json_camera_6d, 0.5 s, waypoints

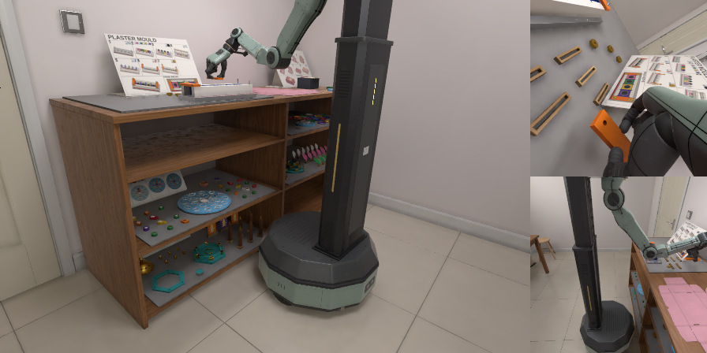R -282 -542 1693, -27 78 56, -71 23 -67, 14, tips 22 33 129, 23 79 130, 8 54 76, -13 52 68. Base. Camera 1045, 2 -94 -35
{"arm": {"position": [-0.282, -0.542, 1.693], "rotation": [0.649, 0.581, -0.492, -0.710, 0.229, -0.666], "gripper": 0.014, "thumb": [0.022, 0.033, 0.129], "index": [0.023, 0.079, 0.130], "middle": [0.008, 0.054, 0.076], "ring": [-0.013, 0.052, 0.068]}, "base": [0.000, 0.000, 0.000]}

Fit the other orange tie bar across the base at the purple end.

{"arm": {"position": [-0.216, -0.539, 1.599], "rotation": [0.650, 0.575, -0.497, -0.710, 0.227, -0.666], "gripper": 0.000, "thumb": [0.022, 0.038, 0.127], "index": [0.024, 0.073, 0.128], "middle": [0.008, 0.054, 0.076], "ring": [-0.013, 0.052, 0.067]}, "base": [0.000, 0.000, 0.000]}
